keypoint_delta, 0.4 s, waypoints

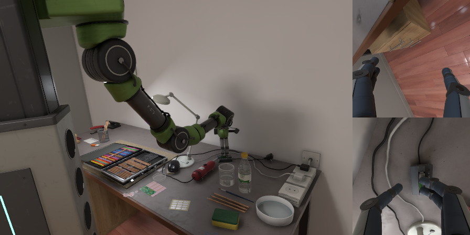R 211 534 1119, 0 100 -1, -5 -1 -100, 35, tips 0 -27 145, 12 25 145, -12 25 146. L -813 561 1143, -11 88 47, 20 48 -86, 126, tips 0 75 145, 12 -74 147, -12 -74 147. Camera 1252, -3 28 96, 100 9 0

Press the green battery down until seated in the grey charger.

R500519499498499504498499495t500500500i500502502m500501501 L501500501
